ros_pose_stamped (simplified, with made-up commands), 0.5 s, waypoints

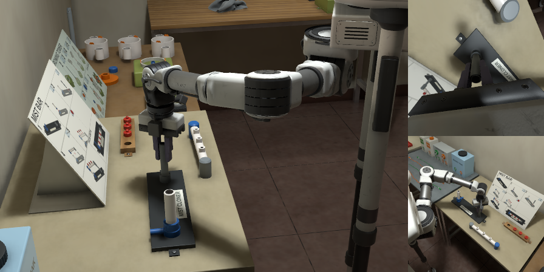R 647 140 88, 0 0 -100, -99 17 0, 19. Base. Camera 206 1382 803, 23 -86 -45, -97 -24 -3
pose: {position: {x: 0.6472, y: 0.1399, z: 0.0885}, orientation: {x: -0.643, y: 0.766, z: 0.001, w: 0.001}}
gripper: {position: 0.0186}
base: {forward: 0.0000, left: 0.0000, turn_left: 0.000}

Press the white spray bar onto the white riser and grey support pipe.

pose: {position: {x: 0.6472, y: 0.1399, z: 0.0947}, orientation: {x: -0.647, y: 0.763, z: 0.001, w: 0.002}}
gripper: {position: 0.0336}
base: {forward: 0.0001, left: 0.0001, turn_left: 0.000}
